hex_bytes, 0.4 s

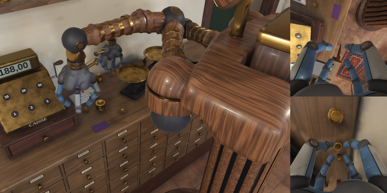R -193 913 1429, -5 100 5, 10 -4 99, 49, tips 0 -34 179, 34 0 178, 0 35 179, -34 0 179. L -250 675 800, -10 99 6, 97 9 20, 59, tips 0 40 179, 39 0 179, 0 -39 179, -39 0 178. Base. Camera 973, 1 62 78, 100 -2 0

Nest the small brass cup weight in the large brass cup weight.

7F181288D800800800BFD800800800800800800800800800800800800800800800800800800B2F800800800800800800800800800800800800800800800
